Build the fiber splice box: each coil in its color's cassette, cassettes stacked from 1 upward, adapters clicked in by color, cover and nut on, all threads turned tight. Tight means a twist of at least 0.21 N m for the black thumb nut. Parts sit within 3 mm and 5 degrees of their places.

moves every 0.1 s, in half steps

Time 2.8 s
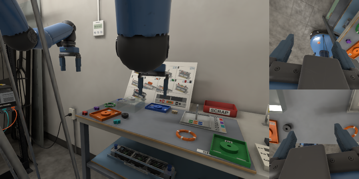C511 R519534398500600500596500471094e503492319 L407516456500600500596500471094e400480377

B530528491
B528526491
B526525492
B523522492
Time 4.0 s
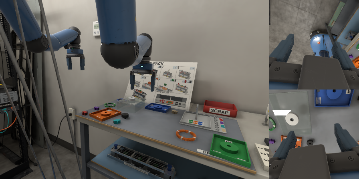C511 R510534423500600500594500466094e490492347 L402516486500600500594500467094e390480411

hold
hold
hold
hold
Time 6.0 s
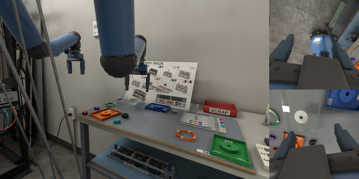C511 R502536426500600500599500484090e489498350 L402523486500600500594500467094e390488411

R417522532500452500500
R415522536500450500493
R415522536502450502500
R415524534502450502496
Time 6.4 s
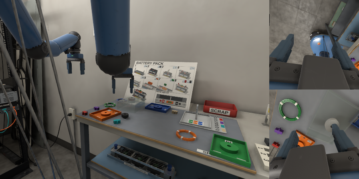C511 R482542434500600500597500522079e484497354 L402523486500600500594500467094e390488411

R417530534500452500500
R423534531500456500500
R443540523502466502500
R465544514502478502500
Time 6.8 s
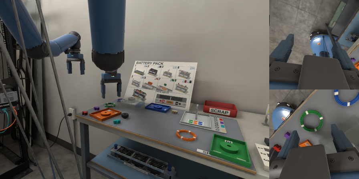C511 R468550440500600500586500550079e480495360 L402523486500600500594500467094e390488411

R483536507500490500500
R496524501500496500500
R500510500
hold
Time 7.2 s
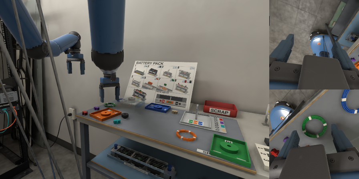C511 R466555440500600500585500553079e479494362 L402523486500600500594500467094e390488411

hold
hold
R500514500
R500530500
R500530498
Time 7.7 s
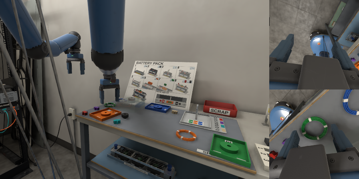C511 R466558440500600500585500553079e479494362 L402523486500600500594500467094e390488411

R500522500
R500512500
hold
hold
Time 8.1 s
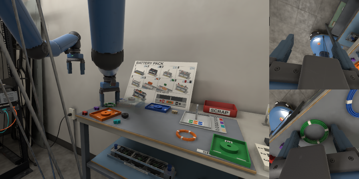C511 R466561440500600500585500553079e479494362 L402523486500600500594500467094e390488411

R500500498502500500485
hold
hold
hold
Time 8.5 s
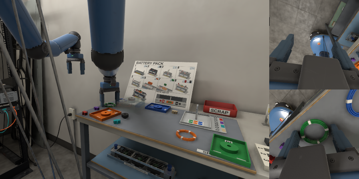C511 R466561440500600501585500553071e479495361 L402523486500600500594500467094e390488411

hold
hold
hold
hold
R500482500
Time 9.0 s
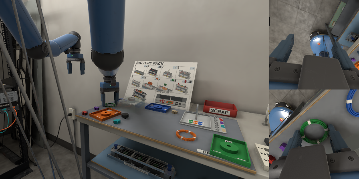C511 R466561440500600501585500553066e479495361 L402523486500600500594500467094e390488411

R502462498
R515438486
R531426471498498500500
R551442452
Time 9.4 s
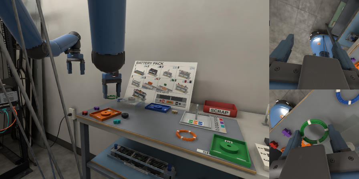C511 R471547436500600500584500554066e480496358 L402523486500600500594500467094e390488411

R568468435500496500500 L500498498
R578488428500494500500
R580498427500494500500
R580500427498494500500
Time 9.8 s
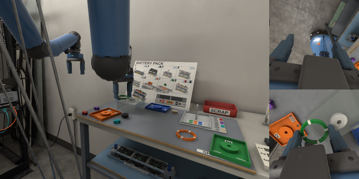C511 R488545420499600501582500557066e485500343 L402523486500600500594500467094e390488411

R578500426
R578502426500496498500
R578502426500494498500
R580500427498494500500
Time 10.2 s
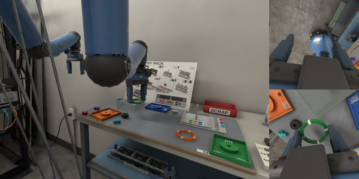C511 R505545404499600501580500561066e485501329 L402523486500600500594500467094e390488411

R580500427498494500500
R580502427498494498500
R580502427500496498500
R580500429500496498500
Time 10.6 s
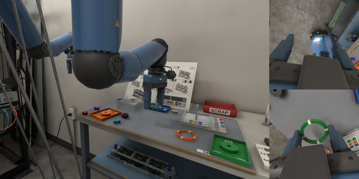C511 R523545388499600501577500564066e481501322 L402523486500600500594500467094e390488411

R578502426498494498500
R580504427498494498500
R580504427498496498500
R580506427498496500500
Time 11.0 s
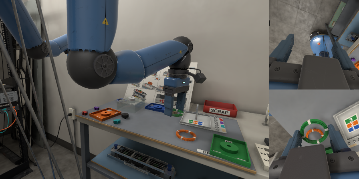C511 R540545372499600501575500567066e479501322 L402523486500600500594500467094e390488411

R580506427498494500500
R580508427498494498500
R580512427498494498500
R580516429
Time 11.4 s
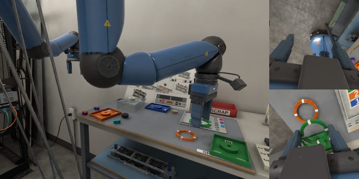C511 R557548356499600501572500570066e483501327 L402523486500600500594500467094e390488411

R577520430498496498500
R566528438498494500500
R553532452
R533528471500498498500
